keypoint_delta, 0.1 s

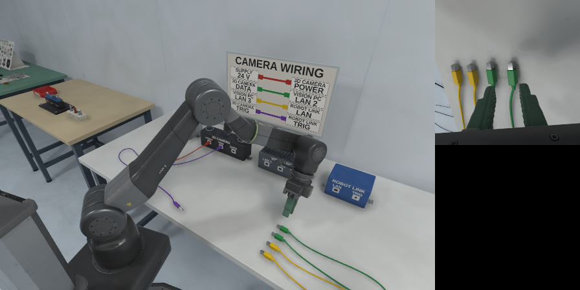R 226 648 580, -25 93 -28, 60 38 71, 28. Base. Camera 727, -1 54 84, 100 2 0

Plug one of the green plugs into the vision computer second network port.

R504503493502501499502501499 B500500500
